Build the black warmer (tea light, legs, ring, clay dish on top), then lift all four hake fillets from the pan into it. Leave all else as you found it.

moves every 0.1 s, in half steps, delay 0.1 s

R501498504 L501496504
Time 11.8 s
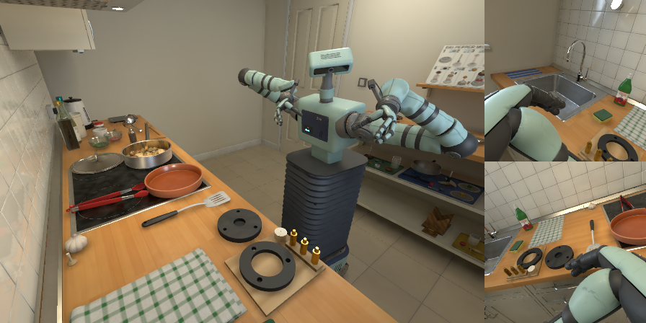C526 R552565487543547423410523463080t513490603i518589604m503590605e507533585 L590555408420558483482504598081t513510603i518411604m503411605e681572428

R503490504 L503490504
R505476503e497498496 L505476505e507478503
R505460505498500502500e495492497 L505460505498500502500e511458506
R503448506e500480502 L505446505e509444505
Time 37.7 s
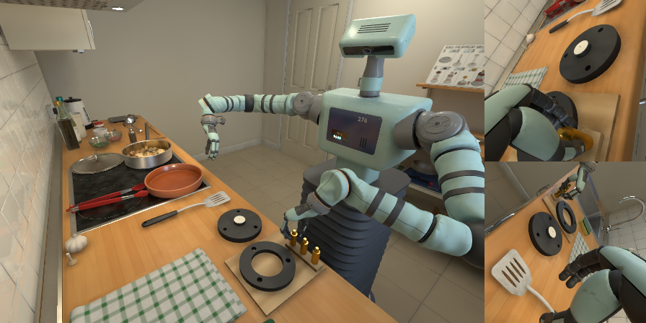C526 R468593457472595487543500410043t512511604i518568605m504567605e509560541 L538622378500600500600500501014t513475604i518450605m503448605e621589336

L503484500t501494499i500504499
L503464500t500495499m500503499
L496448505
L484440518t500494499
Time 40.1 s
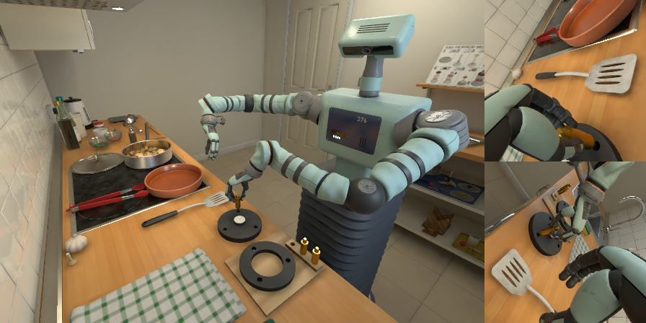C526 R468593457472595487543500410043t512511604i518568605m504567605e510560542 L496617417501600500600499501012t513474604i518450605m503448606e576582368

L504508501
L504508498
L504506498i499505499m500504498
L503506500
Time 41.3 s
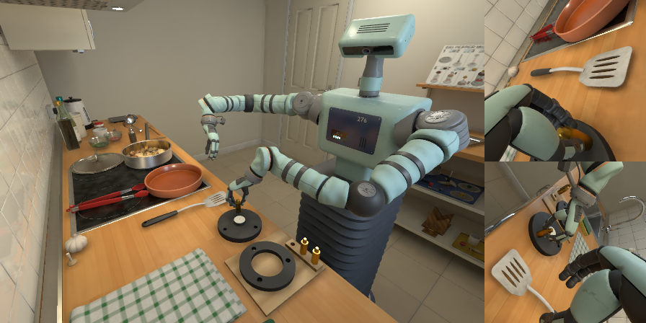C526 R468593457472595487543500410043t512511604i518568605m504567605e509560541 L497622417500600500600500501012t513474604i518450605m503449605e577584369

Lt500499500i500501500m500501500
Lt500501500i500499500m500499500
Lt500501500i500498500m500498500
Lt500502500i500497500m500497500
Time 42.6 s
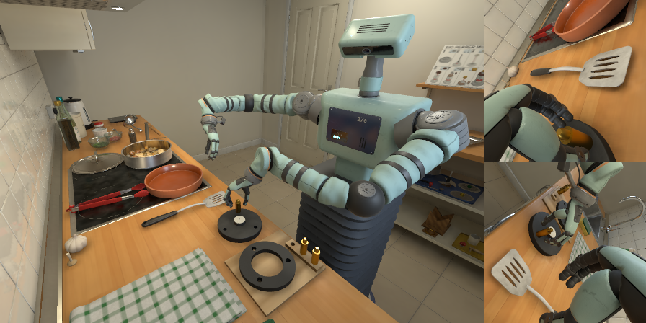C526 R468593457472595487543500410043t512511604i518568605m504567605e509560541 L497622417500600500600500501035t512484604i518437606m504437605e577584369

L511448491
L528442474
L547452456
L563474441
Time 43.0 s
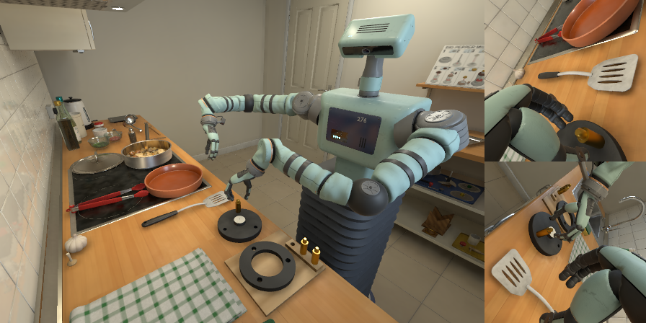C526 R468593457472595487543500410043t512511604i518568605m504567605e510560541 L499613414500600500600500501035t512484604i518437606m504437605e578581365

L572490430
L575498427500498500500
L575500430
L573500431
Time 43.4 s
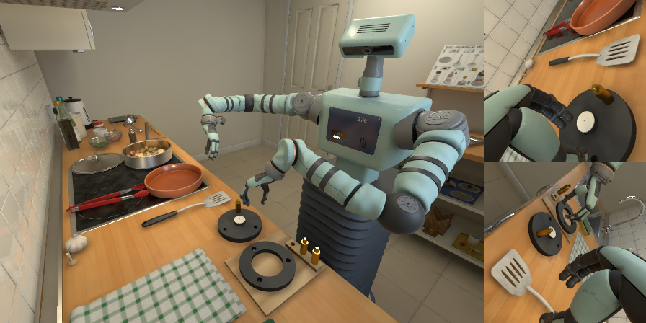C526 R468593457472595487543500410043t512511604i518568605m504567605e510560541 L513610400499600500600501501035t512484604i518437606m504437605e590583350

L573500429
L573498429
L573498429
L572500430501500498500e591496463
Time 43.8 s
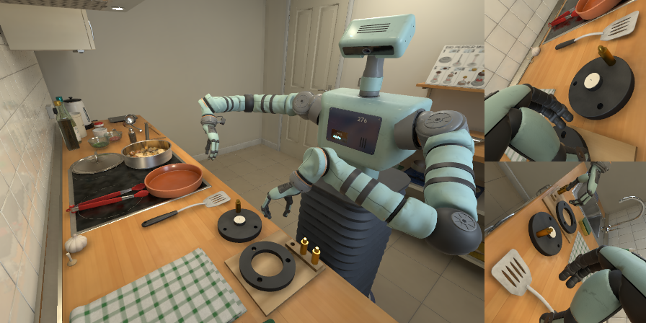C526 R468593457472595487543500410043t512511604i518568605m504567605e510560542 L528610385499600500600501501035t512484604i518437606m504437605e608583338

L564500436
L552498450
L537498466
L519498485
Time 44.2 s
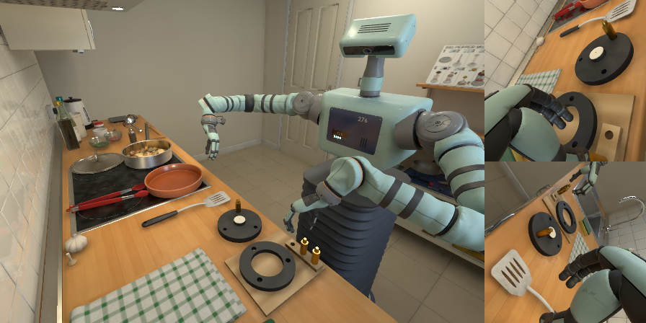C526 R469593457472595487543500410043t512511604i518568605m504567605e510560542 L542611372499600500600501501035t512484604i518437606m504437605e626581331

hold
hold
hold
L503498500
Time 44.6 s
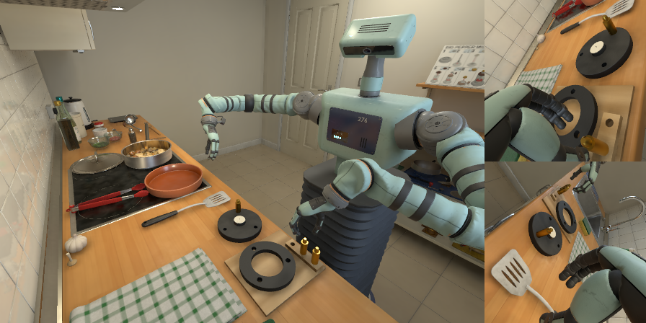C526 R468593457472595487543500410043t512511604i518568605m504567605e509560541 L544611370500600500600500501035t512484604i518437606m504437605e629580330

hold
L503510500
L501526498499502502500
L501532498
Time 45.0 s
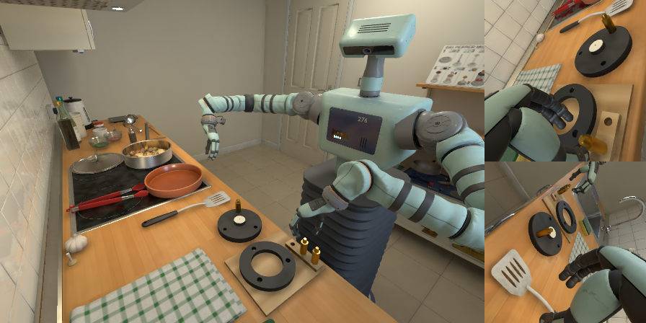C526 R468593457472595487543500410043t512511604i518568605m504567605e510560541 L544613370500600500600500501035t512484604i518437606m504437605e629581330

L501530498
L500528500500500500500
L503528500
L503518500
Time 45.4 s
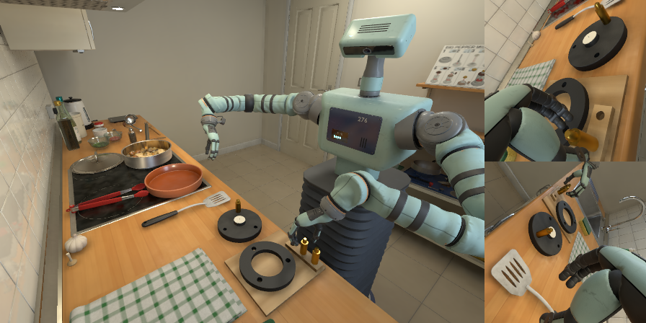C526 R468593457472595487543500410043t512511604i518568605m504567605e510560541 L543620369500600500600500500035t512484604i518437606m504437605e631585332

hold
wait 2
Lt500494500i500505500m500504500
Lt500489500i500511500m500510500
Lt500487500i500513500m500512500
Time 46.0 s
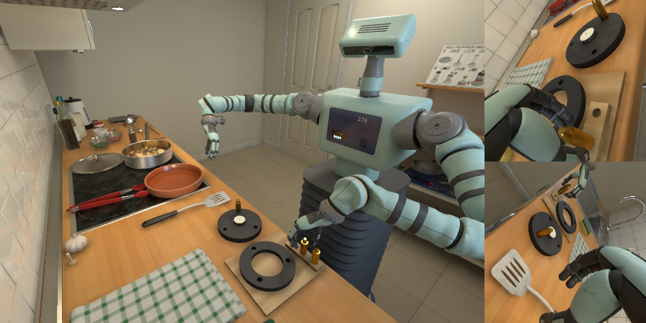C526 R468593457472595487543500410043t512511604i518568605m504567605e510560541 L543622369500600500600500500033t512483605i518438606m504438605e631587333

Lt500498500i500502500m500501500
Lt501494498i499504498m500502499
Lt501491497i499506498m500502499
L503490500t501490497i500507498m500504499
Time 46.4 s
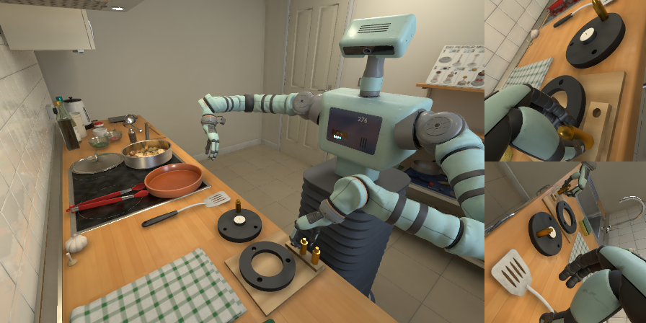C526 R468593457472595487543500410043t512511604i518568605m504567605e510560541 L543622369500600500600500500016t512475604i518447605m504445605e631587333

L503468500i500507498
L496448505t501492498
L475438513
L452446522
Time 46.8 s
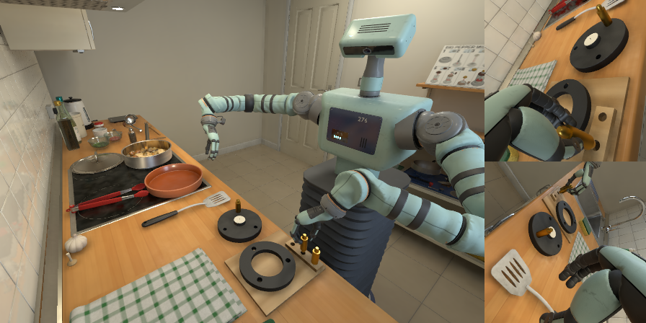C526 R468593457472595487543500410043t512511604i518568605m504567605e510560541 L543616369500600500600500501013t513473604i518448605m503447605e629584331

L428470533
L412490540
L406498543
L406498543
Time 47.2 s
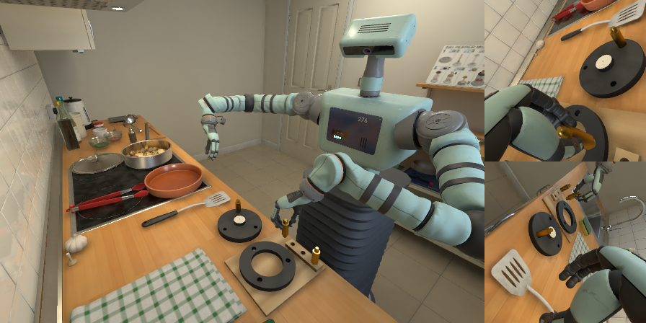C526 R468593457472595487543500410043t512511604i518568605m504567605e509560541 L528609376500600500600500501013t513473604i518448605m503447605e612581335

L406496543
L408496544
L409498543
L409502540
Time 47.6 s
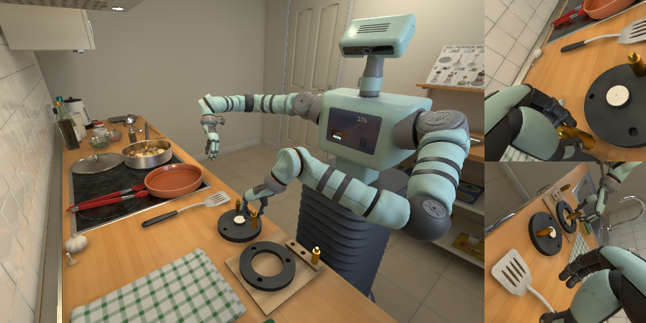C526 R468593457472595487543500410043t512511604i518568605m504567605e510560542 L507610385501600500600499500013t513473604i518448605m503447605e592580347

L417510537
L434520530
L463532518
L488534505
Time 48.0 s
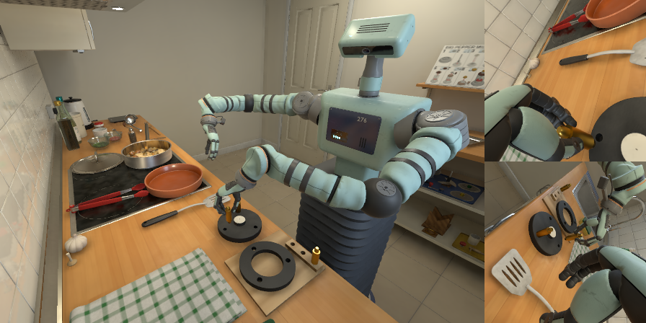C526 R468593457472595487543500410043t512511604i518568605m504567605e510560542 L488612394501600500600499500013t513473604i518448605m503447605e578577361

L501518498
L504502498
hold
hold
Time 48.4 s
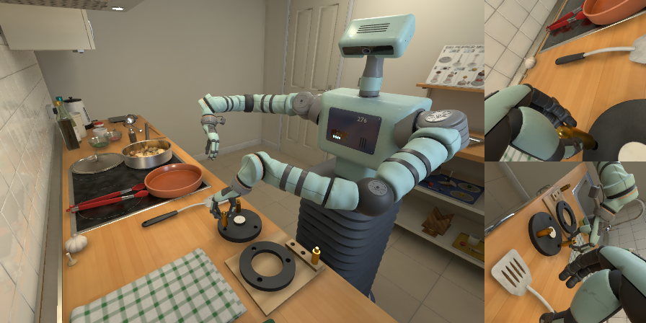C526 R468593457472595487543500410043t512511604i518568605m504567605e510560542 L486617394500600500600500501013t513473604i518448605m503447605e578579364

L503498500
L503502500
L501506498
L501508498
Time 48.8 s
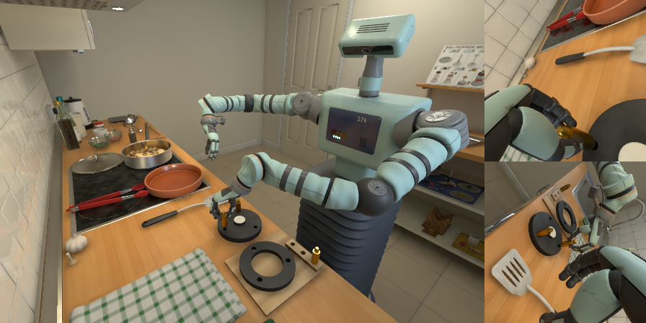C526 R468593457472595487543500410043t512511604i518568605m504567605e510560542 L486618394500600500600500501013t513473604i518448605m503447605e578579364

L503506500
L503506500
L504506498
L504506498
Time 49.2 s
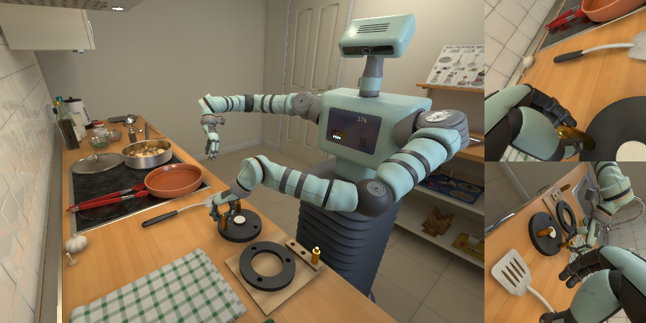C526 R468593457472595487543500410043t512511604i518568605m504567605e510560542 L486620394500600500600500500013t513473604i518448605m503447605e578580364

L504506498
L504504501
hold
hold
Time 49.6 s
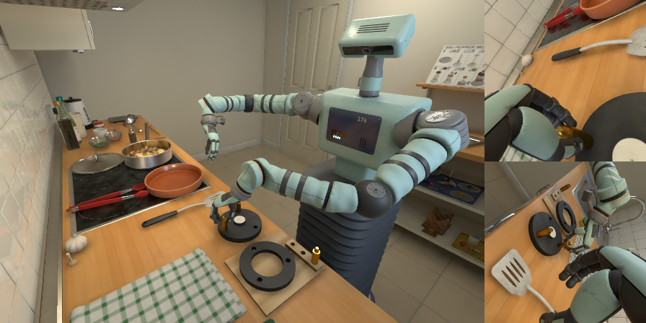C526 R468593457472595487543500410043t512511604i518568605m504567605e510560542 L486622394500600500600500500013t513473604i518448605m503447605e578581365

hold
Lt500495499i500504499
Lt500499500i500501500m500501500
Lt500501500i500499500m500499500
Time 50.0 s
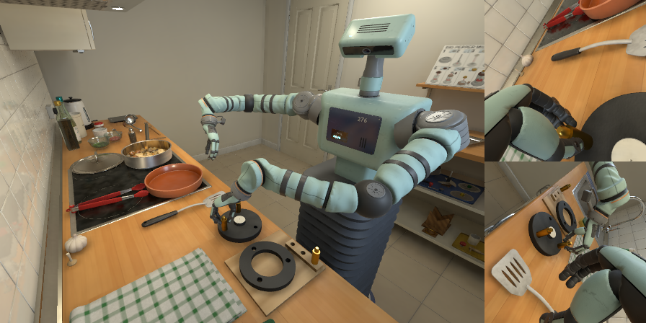C526 R468593457472595487543500410043t512511604i518568605m504567605e510560541 L486622394500600500600500501013t512473604i518448605m503447605e578581365

Lt500501500i500498500m500498500
Lt500501500i500497500m500497500
Lt500502500i500497500m500497500
Lt500507500i500493500m500493500
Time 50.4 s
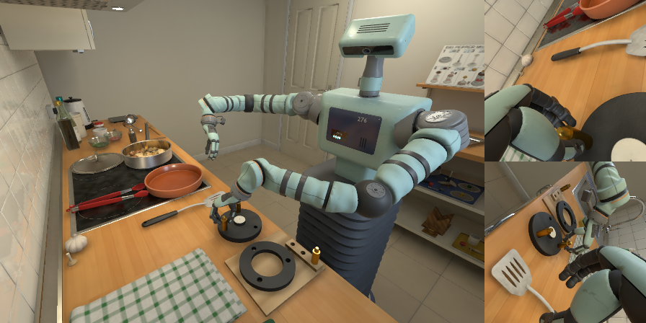C526 R468593457472595487543500410043t512511604i518568605m504567605e510560541 L486622394500600500600500501017t512475604i518446605m503445605e578581365

Lt500510500i500492500m500493500
Lt500507500
Lm500497500
hold
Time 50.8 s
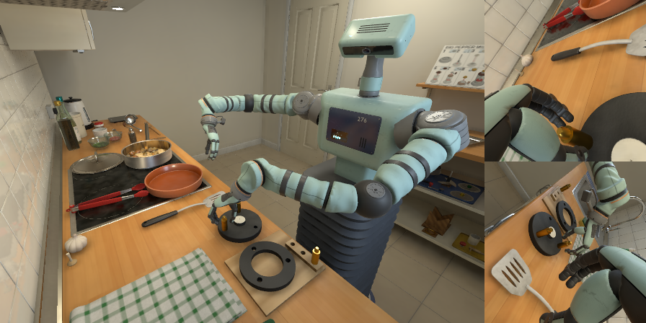C526 R468593457472595487543500410043t512511604i518568605m504567605e510560542 L486622394500600500600500501034t512484604i518438605m503437605e578581365

Li499499500
L503490500
L503466500
L512446495
L537442482
